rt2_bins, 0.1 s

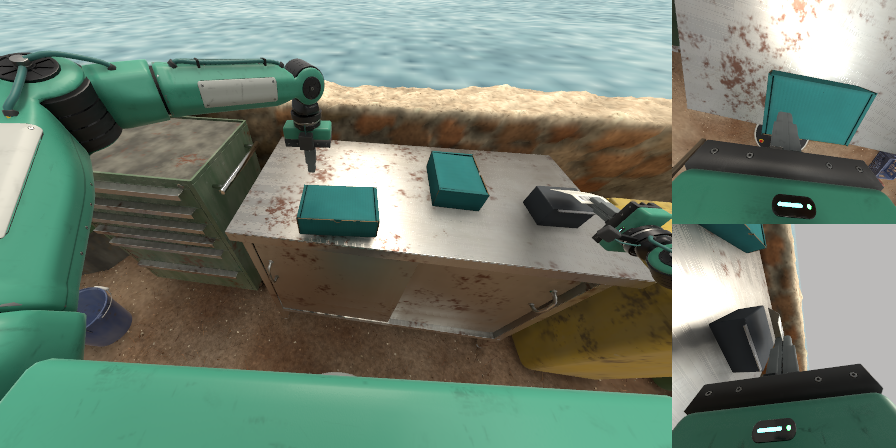R 582 -641 1040, 99 -5 -13, 13 -1 99, 0. L 656 96 1073, 1 0 -100, -1 -100 0, 0. Base. Head 3 49. Camera 131 1 1438, 66 3 -75, 5 -100 0

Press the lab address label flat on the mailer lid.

0 128 146 131 128 128 128 255 128 128 128 128 128 128 255 128 128 128 128 128
